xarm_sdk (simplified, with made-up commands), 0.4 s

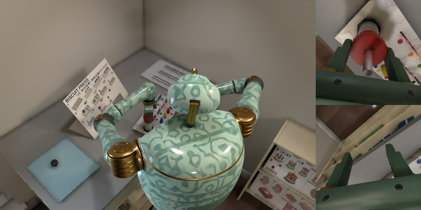R 365 -225 105, 1 0 -100, -5 100 0, 58. L 454 6 135, -1 0 -100, 96 -27 -1, 56. Base. Camera -416 314 1215, 63 -26 -73, -37 -93 2
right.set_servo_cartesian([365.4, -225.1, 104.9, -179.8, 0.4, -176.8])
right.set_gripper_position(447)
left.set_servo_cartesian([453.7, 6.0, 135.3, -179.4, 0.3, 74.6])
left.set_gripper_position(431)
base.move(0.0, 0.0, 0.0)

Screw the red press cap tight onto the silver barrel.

right.set_servo_cartesian([365.4, -224.9, 104.7, -179.8, 0.4, -176.8])
left.set_servo_cartesian([454.2, 5.8, 135.0, -179.9, 0.0, 25.6])
left.set_gripper_position(365)
base.move(0.0, 0.2, 0.0)
